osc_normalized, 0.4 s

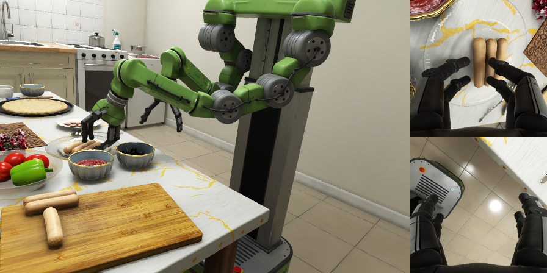R 317 -219 810, 12 -1 -99, 63 -77 9, 126, tips 18 -74 147, 18 74 147, -18 74 147, -18 -74 147. L 615 -166 804, 26 -35 -90, 46 -77 43, 28, tips 18 22 147, 18 -22 146, -18 -22 146, -18 22 146. Camera 1030 689 1151, -69 -65 -31, -71 70 11

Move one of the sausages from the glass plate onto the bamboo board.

[0.000, 0.000, 0.000, 0.000, 0.000, 0.000, -1.00, 0.000, 0.000, 0.000, 0.000, 0.000, 0.000, 0.000, 0.000, 0.000, 0.000, 0.000, 0.000, 0.025, -0.035, -0.092, 0.004, 0.008, -0.002, 0.56, 0.000, 0.000, 0.000, 0.000, 0.000, 0.000, 0.000, 0.000, 0.000, 0.000, 0.000, 0.000]
